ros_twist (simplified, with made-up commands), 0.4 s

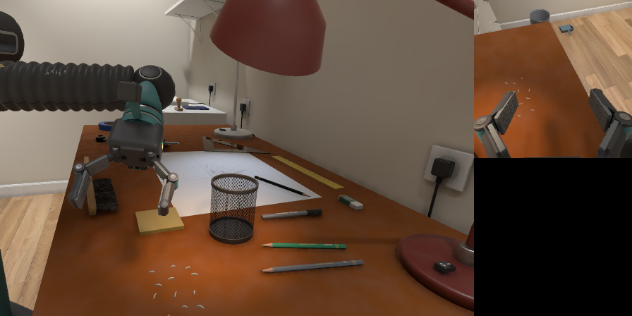R 477 41 98, 31 -73 -60, -89 -45 8, 96. Camera 722 -222 273, -32 91 -28, 93 35 7

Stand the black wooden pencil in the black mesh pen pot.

twist: {linear: {x: 0.000, y: 0.001, z: 0.109}, angular: {x: 0.00, y: 0.00, z: 0.00}}
gripper: {position: 0.096}
